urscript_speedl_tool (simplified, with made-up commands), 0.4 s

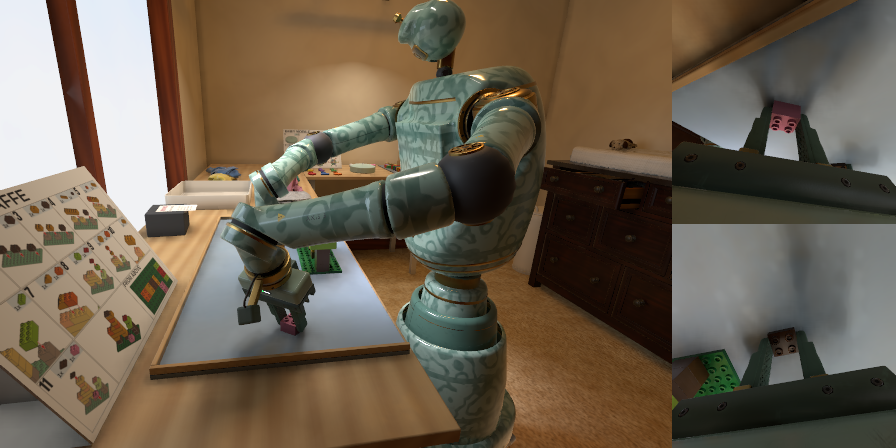R -142 357 761, 0 100 0, -98 0 -22, 31. L -68 348 545, 19 91 38, -89 0 46, 30. Base. Camera 377, 1 30 96, 100 -3 0

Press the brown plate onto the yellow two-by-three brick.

right: speedl(in_tool([-0.016, -0.023, -0.186, 0.06, 0.05, 0.00]), a=5)
right: rq_move(255)
left: speedl(in_tool([0.000, 0.000, 0.000, 0.00, 0.00, 0.00]), a=5)
left: rq_move(255)
set_base([0.000, 0.000, 0.000])
